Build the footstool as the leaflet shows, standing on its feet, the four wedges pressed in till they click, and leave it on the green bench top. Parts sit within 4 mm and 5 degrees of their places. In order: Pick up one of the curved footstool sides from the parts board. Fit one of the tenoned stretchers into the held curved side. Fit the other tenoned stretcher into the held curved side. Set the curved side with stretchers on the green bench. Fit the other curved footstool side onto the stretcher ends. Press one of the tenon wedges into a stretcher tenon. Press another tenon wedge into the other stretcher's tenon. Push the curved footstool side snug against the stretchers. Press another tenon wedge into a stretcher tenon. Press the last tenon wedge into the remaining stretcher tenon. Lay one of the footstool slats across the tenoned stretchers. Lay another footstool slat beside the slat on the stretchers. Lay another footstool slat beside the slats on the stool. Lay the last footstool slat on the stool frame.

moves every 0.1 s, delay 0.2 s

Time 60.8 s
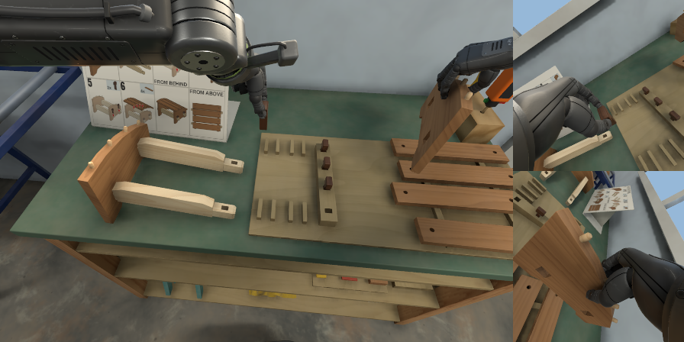C552 R601574358511597524410499544012t513523605i520549606m505548605r491536547l482535543e625543262 L504565340523597500489503401011t514478604i514447605m506462552r491465547l482465543e417520291 E496551

L437481525e477513489
L436484524e480515491
L435488524
L434492523500500501500
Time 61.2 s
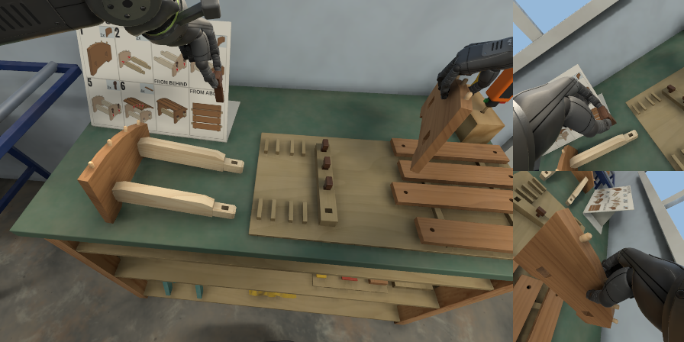C552 R601574358511597524410499544012t513523605i520549606m504548605r491536547l482535543e625543263 L484557350522597501489504401011t514478604i514447605m506462552r491465547l482465543e405522283 E496551

L433497522499500501500
L433502520
L433508519
L433515517499500501500
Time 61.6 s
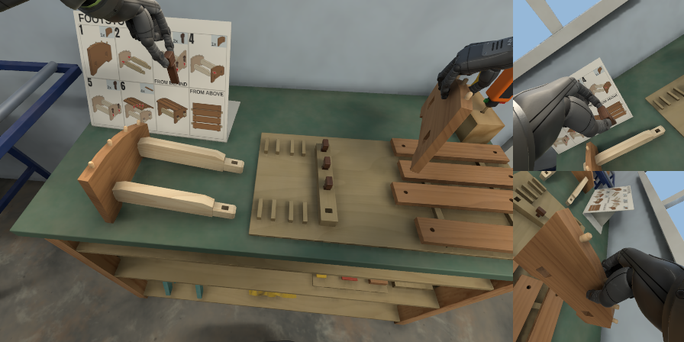C552 R601574358511597524410499544012t513523605i520549606m504548605r491536547l482535543e625543263 L463554359522598501489503401011t514478604i514447605m506462552r491465547l482465543e396527278 E496551

L436522514t502485496r500499500
L439532510
L446542505499499501500
L454552500e498523505
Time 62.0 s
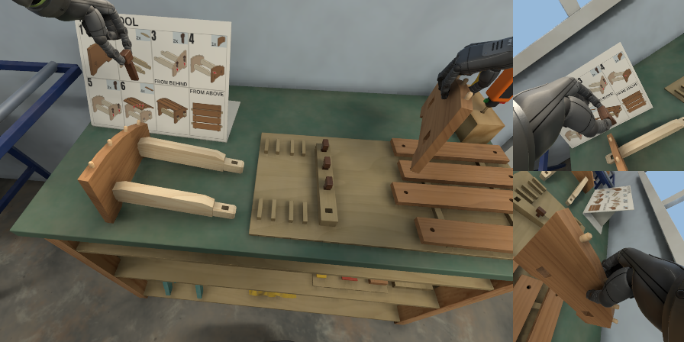C552 R601574358511597524410499544012t513523605i520549606m504548605r491536547l482535543e625543262 L441557366522598499488502401011t514478604i514447605m506462552r491464547l482465543e391533274 E496551

L466559495e498525504
L479564489e498525503
L490561486500500500500e500523505
L497552486
